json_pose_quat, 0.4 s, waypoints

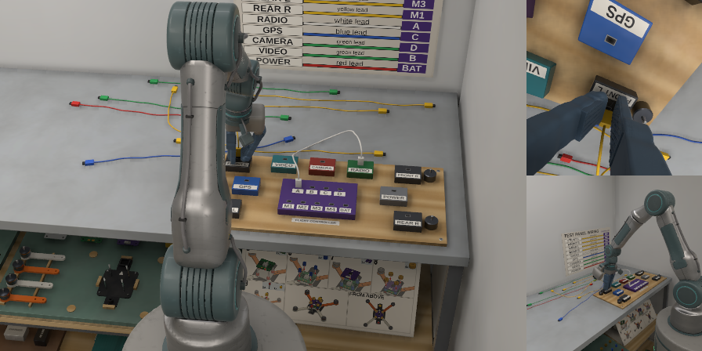R 503 -155 822, 19 3 -98, 22 97 7, 10. Base. Camera -881 94 1964, 74 -17 -65, -24 -97 -3
{"arm": {"position": [0.503, -0.155, 0.822], "rotation": [0.092, 0.111, 0.989, 0.023], "gripper": 0.010}, "base": [0.000, 0.000, 0.000]}

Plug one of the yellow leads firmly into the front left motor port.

{"arm": {"position": [0.503, -0.154, 0.819], "rotation": [0.092, 0.125, 0.988, 0.023], "gripper": 0.000}}
